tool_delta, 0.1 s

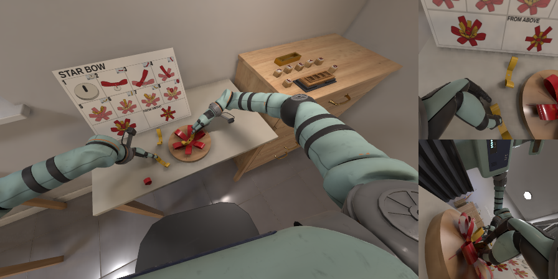R -48 498 354, -60 76 -25, -47 -59 -66, 3, tips 13 28 105, 13 50 105, 5 37 58. L -213 520 247, 72 68 11, 65 -62 -44, 19, tips 12 -17 105, 13 -61 105, 5 -37 62. Base. Camera 553, 3 84 53, 100 -3 0

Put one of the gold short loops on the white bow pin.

R500500500500500500497t500505499i501496498m500500500 L500500506500500500499t500500500i500500500m500500501 B500500500
